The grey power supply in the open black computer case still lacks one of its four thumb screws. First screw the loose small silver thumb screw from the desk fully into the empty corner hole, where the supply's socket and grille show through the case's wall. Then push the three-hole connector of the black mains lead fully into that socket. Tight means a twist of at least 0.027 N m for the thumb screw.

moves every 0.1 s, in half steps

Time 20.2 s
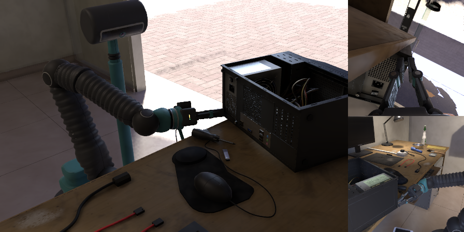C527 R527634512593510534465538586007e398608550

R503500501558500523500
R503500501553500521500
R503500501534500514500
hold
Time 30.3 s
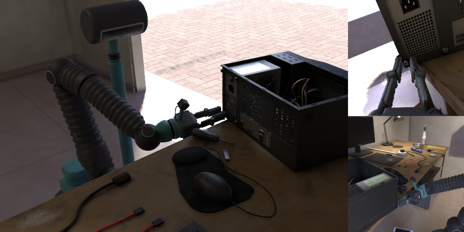C527 R527635512593490536537524410016e402607548

R502500499471500488500
R500500500
hold
hold
R500500500500500500484
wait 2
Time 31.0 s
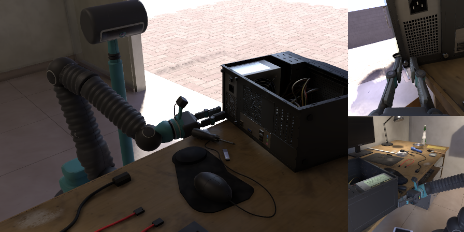C527 R527635512593490537538517409016e403606547

hold
hold
hold
hold
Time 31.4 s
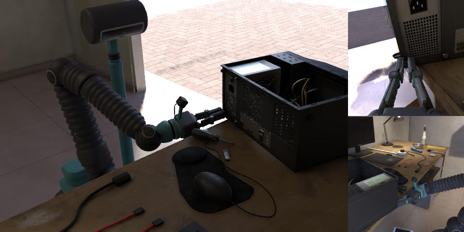C527 R528635512593490537538517409007e403606547

hold
R500500500513500505500
R500500500545500520500
R498500501574500529500
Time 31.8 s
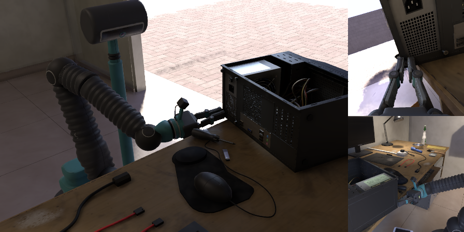C527 R527635512593490535536532413007e402607548

R498498501584500534500
R498498501585498535500
R498498501585498535500
R498498501587500535500
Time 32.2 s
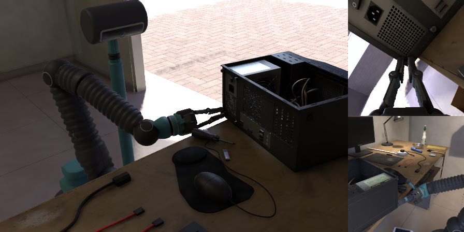C527 R527634513595495531521584450007e398608549

R498498501587500535500
R498498501587500535500
R500498500585500535500
R500498500585500535500
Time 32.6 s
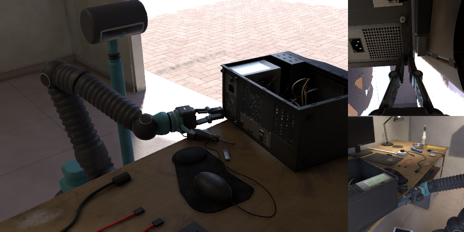C527 R527634513596502529495599510007e396609550

R499498498586500533500
R499498498586502533500
R499498498587500535500
R500498500587500535500
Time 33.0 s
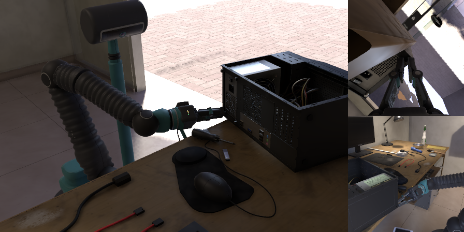C527 R527634513594508532472571565007e397609550

R500498500587500535500
R500498500585500535500
R499498498585500535500
R499498498574502529500
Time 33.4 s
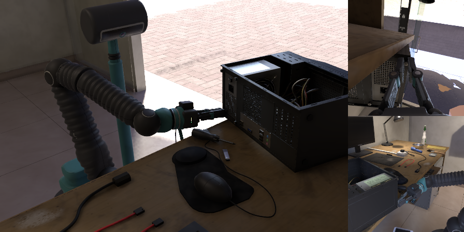C527 R527634512592511538461511591007e400607549

R499500498542502517500
hold
hold
R500498500499500498510
R500498500500500500508
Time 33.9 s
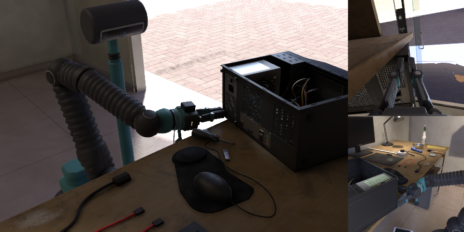C527 R527634512591511539461491592007e401607549

R500498500500500500500
hold
R500500500
hold
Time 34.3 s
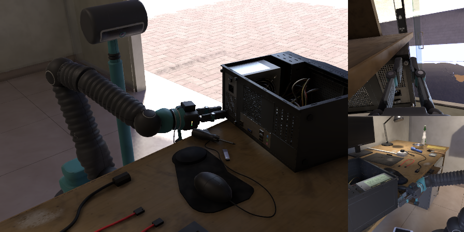C527 R527634512591511539461491592015e401607549

R500502500497500499500
R500500500468500487500
R500500500431500471500
R498500501410500462500
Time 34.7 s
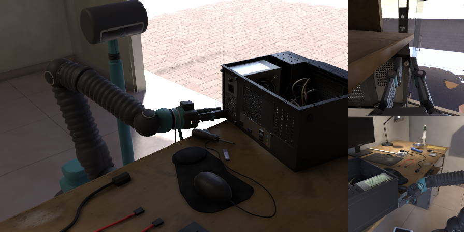C527 R527634512592510537462517591015e400608550

R498500501405502460500
R499500503403500461500
R500502500403500461500
R500502500403500461500
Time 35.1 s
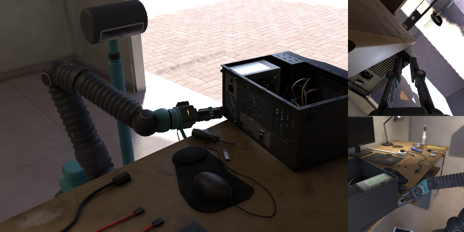C527 R527634513595506531477580555015e396609551

R498500501403500461500
R498500501405500460500
R500502500405500460500
R502502499402500459500
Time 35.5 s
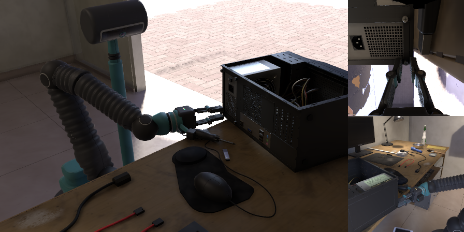C527 R527634513596499529504599489015e396609550

R500500500402500459500
R499502498403500461500
R499502498403500461500
R502500499405500460500
